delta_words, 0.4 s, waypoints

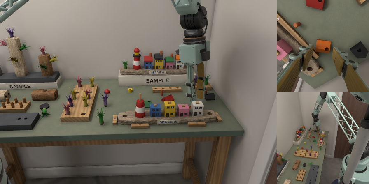R 260 483 884, 12 98 -12, 71 0 70, 58. Base. Camera 544, 0 46 89, 100 1 0

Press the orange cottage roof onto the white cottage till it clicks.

R right 1 down 2 near 1 tipaway 0 B500500500
